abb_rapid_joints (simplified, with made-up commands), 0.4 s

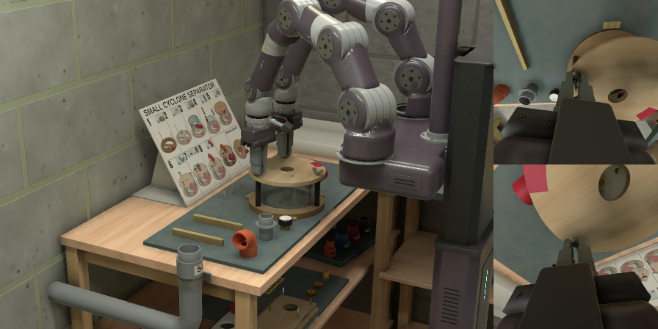R joints -3 25 35 95 0 24 -157, 430 -170 140, 1 0 -100, 34 94 0, 12. L joints -27 35 28 86 0 31 14, 431 -4 139, 0 0 -100, -24 -97 0, 12. Torso joints 802. Base. Camera -494 1801 876, 44 -83 -34, -88 -47 0
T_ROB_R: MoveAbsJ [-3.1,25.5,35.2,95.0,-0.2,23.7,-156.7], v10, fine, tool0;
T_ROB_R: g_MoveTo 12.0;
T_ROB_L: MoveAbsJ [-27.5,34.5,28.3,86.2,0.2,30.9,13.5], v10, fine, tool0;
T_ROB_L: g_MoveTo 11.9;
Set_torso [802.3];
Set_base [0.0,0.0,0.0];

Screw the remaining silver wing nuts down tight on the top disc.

T_ROB_R: MoveAbsJ [-3.1,25.0,37.6,93.0,0.2,24.1,-104.0], v30, fine, tool0;
T_ROB_R: g_MoveTo 0.0;
T_ROB_L: MoveAbsJ [-27.5,36.3,26.2,87.3,0.0,30.3,-39.1], v30, fine, tool0;
T_ROB_L: g_MoveTo 0.0;
Set_torso [805.3];
Set_base [-0.2,0.1,0.0];
